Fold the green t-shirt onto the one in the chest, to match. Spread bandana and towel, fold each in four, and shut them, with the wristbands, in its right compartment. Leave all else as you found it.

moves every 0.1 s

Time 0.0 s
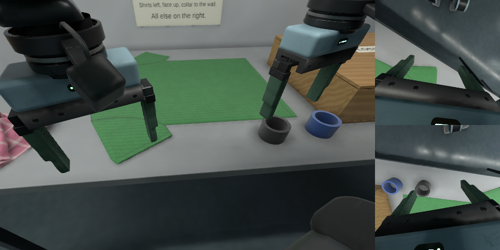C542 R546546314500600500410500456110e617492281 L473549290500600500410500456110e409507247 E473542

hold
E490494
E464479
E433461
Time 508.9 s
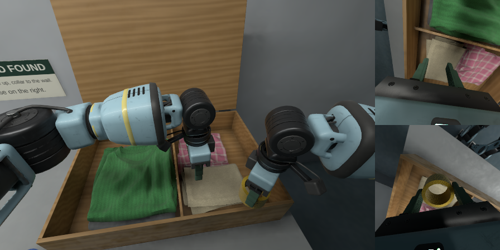C540 R546608310500600501437500422071e618552282 L507608324504600497486503599044e431554304 E500540

R506503535501483500500
R506501536501483500500
R506501536501483500500
R506502535501482499500
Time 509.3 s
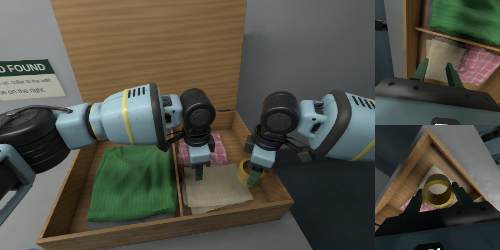C540 R549609326500600501459501409071e615553284 L507608324504600497486503599044e431554304 E500540

R507502535502482499500
R507501535502483500500e491497508
R507501535501483500500e489496509
R506501536501483500500
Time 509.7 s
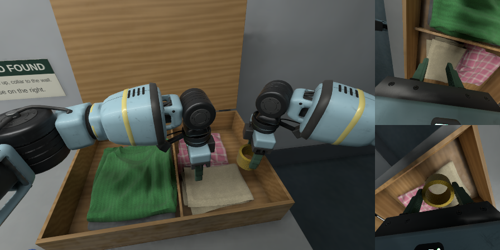C540 R552609339499600502481502402071e611552288 L507608324504600497486503599044e431554304 E500540

R506502536501484500500
R503507535501487499500
R500511536502490499500
R499514537502492500500
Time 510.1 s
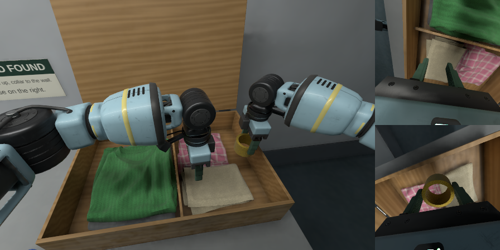C540 R554612355499600504501504400071e602553293 L507608324504600497486503599044e431554304 E500540

R499514537501493500500
R499513537501493500500
R498514534501493500500
R499521520
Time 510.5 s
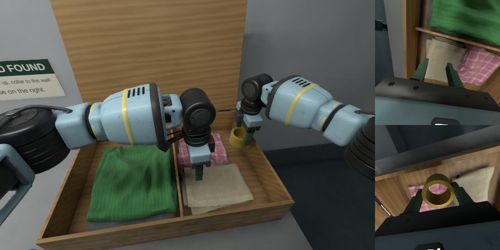C540 R554619371499600504513504401071e588556299 L507608324504600497486503599044e431554304 E500540

R500527507e488510502
R501531501500499500500
R500531500
R499531500
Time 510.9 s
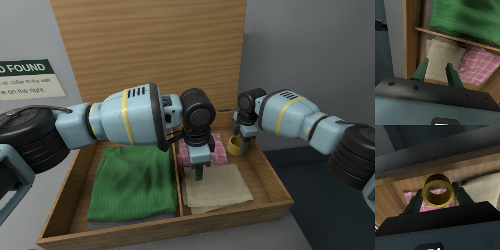C540 R554633372499600504514504401071e582562299 L507608324504600497486503599044e431554304 E500540

R500528501
R500521501500501500500
R500514500
R500511500
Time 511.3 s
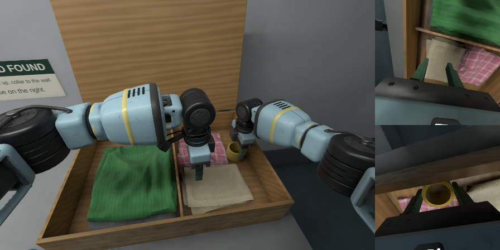C540 R555641372499600504513504401071e579567299 L507608324504600497486503599044e431554304 E500540

R500510500
hold
hold
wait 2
R500501500
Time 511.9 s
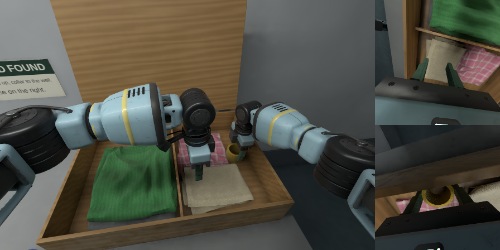C540 R555643372499600504513504401071e578569299 L507608324504600497486503599044e431554304 E500540

R500502500500500500513
hold
R500502500
hold
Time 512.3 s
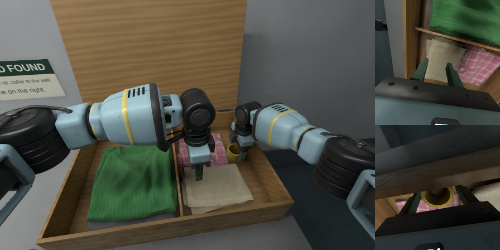C540 R555644372499600504513504401084e577569299 L507608324504600497486503599044e431554304 E500540

R500499500
R500493500
R500487500
R500485500
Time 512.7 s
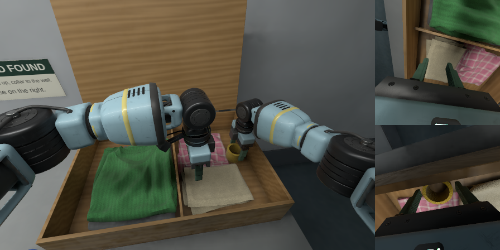C540 R555640372499600504513504401084e579568299 L507608324504600497486503599044e431554304 E500540

R500485500
R500484500
R500483499
R500477497e511485501
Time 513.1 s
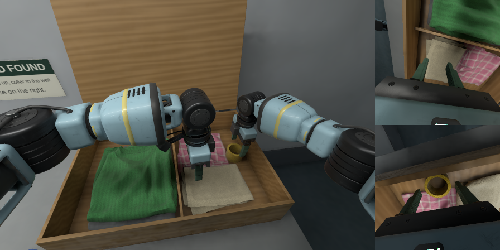C540 R555634372499600504513504401084e582564299 L507608324504600497486503599044e431554304 E500540

R499469495
R500466494
R499466493501499500500
R499466494
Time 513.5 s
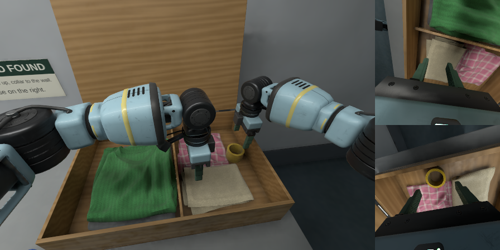C540 R554618369499600505514505401084e589557298 L507608324504600497486503599044e431554304 E500540

R500469494
R499481496500500500500
hold
hold
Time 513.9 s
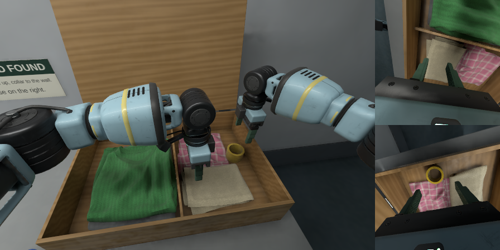C540 R554611368499600506514506401084e591553298 L507608324504600497486503599044e431554304 E500540

hold
R492500481500501500510e512497496 L493500491500501500540
R483500462499502500500 L487501482501502501540
R480499454499503500500 L484501479501502501540
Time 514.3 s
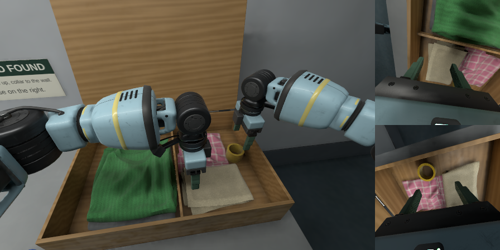C540 R549611358499600505512505401084e596552296 L504608319503600498488502599074e427554304 E500540

R480499454499503500500 L485501479500502500527
R481500455499502500500 L485501480500503500500
R480500455498502500500e509498495 L485501480500503501500
R480500454498503500500 L484501479500502501500
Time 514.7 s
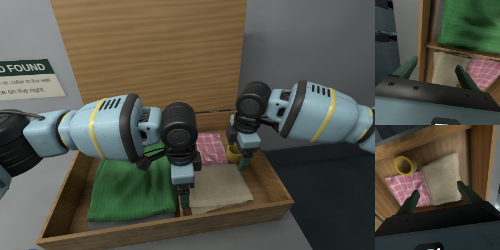C540 R541611341499600504509504400094e602553293 L498609311503600498491502600094e419555302 E500540

R480499455499503500500 L484501479500502501500
R480501455499502500500 L485502480500503501500
R480500455498502500500 L485501480
R480500455498502500500e494500504 L485501480500502501500
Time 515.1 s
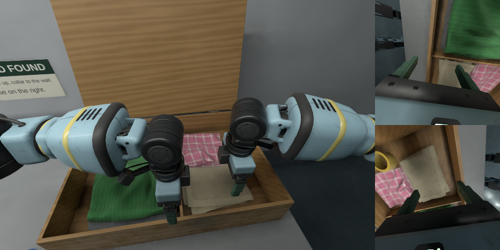C540 R531611321500600502505503400094e603554292 L491609303502600499495501600094e412555301 E500540

R479499456499503500500e492499505 L485502480500503501500
R480499456499503500500e489501506 L485501480500503501500
R480499456498502500500 L485500479501502501500
R480501455498502500500 L484502479500502501500e487497495
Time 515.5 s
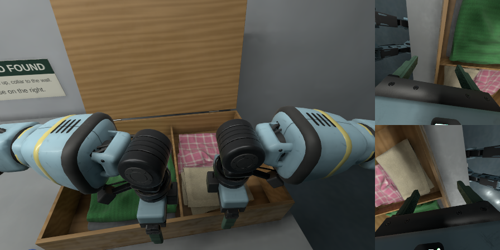C540 R521610299500600501501501400094e598554295 L483609292500600500499500600094e406555298 E500540

R482500459499502500500 L485501481500502500500
R489500475 L491500489
R496500492
L501500500
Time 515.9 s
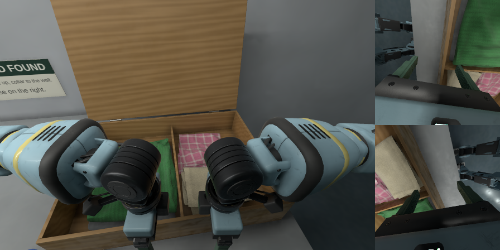C540 R517610290500600500499500400094e593555297 L480610288500600500500500600094e402555297 E500540

R501500501
hold
hold
hold
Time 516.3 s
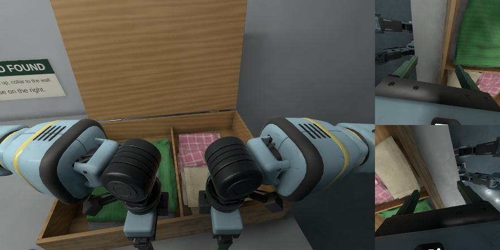C540 R517610290500600500500500400094e593555297 L480610288500600500500500600094e403555297 E500540

B500503501
B500506501
B499509501
B499512502
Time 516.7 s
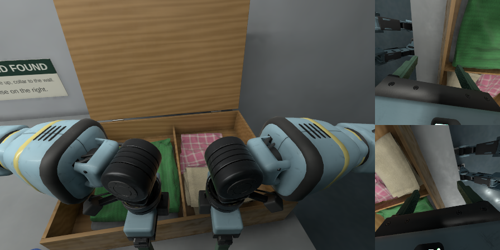C540 R517610290500600500500500400094e593555297 L480610288500600500500500600094e402555297 E500540

B499515503
B499517504
B498520504
B498523504
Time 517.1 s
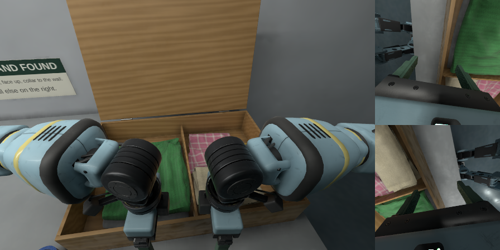C540 R517610290500600500500500400094e594555297 L480610288500600500500500600094e404555297 E500540

B498525505
B498527506
B498529506
B497531506
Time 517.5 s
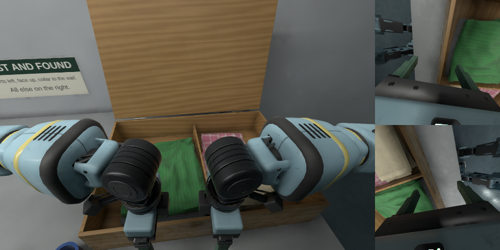C540 R517610290500600500500500400094e595555297 L480610288500600500500500600094e404555297 E500540

B497533506
B497535506
B497536507
B497537507
